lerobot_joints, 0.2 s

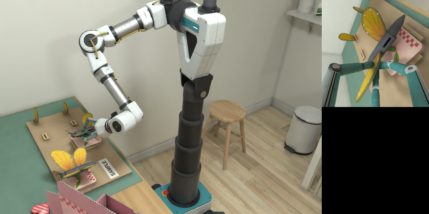R joints 76 9 -133 103 54 -107 7, 490 -160 108, 38 -73 -57, -7 59 -81, 0, tips 0 -8 199, 3 4 199, -5 4 198. Torso joints 529. Base. Camera 762 997 1027, -42 -72 -55, -87 49 4
{"j1.pos": 75.9, "j2.pos": 8.6, "j3.pos": -133.2, "j4.pos": 103.1, "j5.pos": 54.3, "j6.pos": -107.2, "j7.pos": 6.8, "grip.pos": 0, "thumb_x.pos": 0.0, "thumb_y.pos": -7.9, "thumb_z.pos": 198.7, "index_x.pos": 3.4, "index_y.pos": 3.8, "index_z.pos": 198.6, "middle_x.pos": -4.7, "middle_y.pos": 3.8, "middle_z.pos": 198.1, "t1.pos": 528.5, "forward.pos": 0.0, "left.pos": 0.0, "turn_left.pos": 0.0}

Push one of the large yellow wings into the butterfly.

{"j1.pos": 75.8, "j2.pos": 8.8, "j3.pos": -133.3, "j4.pos": 103.2, "j5.pos": 54.2, "j6.pos": -107.0, "j7.pos": 6.9, "grip.pos": 0, "thumb_x.pos": 0.0, "thumb_y.pos": -8.7, "thumb_z.pos": 198.6, "index_x.pos": 4.4, "index_y.pos": 3.8, "index_z.pos": 198.6, "middle_x.pos": -5.7, "middle_y.pos": 3.7, "middle_z.pos": 198.1, "t1.pos": 528.4, "forward.pos": 0.1, "left.pos": -0.1, "turn_left.pos": 0.0}
